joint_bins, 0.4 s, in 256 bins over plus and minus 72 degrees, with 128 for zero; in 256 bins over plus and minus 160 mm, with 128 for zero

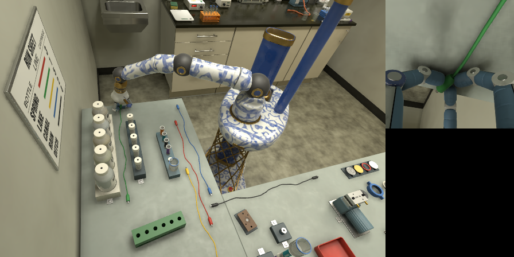R joints 73 79 -2 41 -1 51 -20, 233 -656 801, -1 -17 -98, 61 -78 13, 13, tips 0 -16 132, 11 8 131, -10 7 131. Torso joints 586. Base. Camera 920 17 1706, -64 -20 -74, -43 89 13

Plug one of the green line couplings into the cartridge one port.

128 122 128 132 128 130 128 0 128 127 128 131 129 130 124 129 130 128 128 128 128
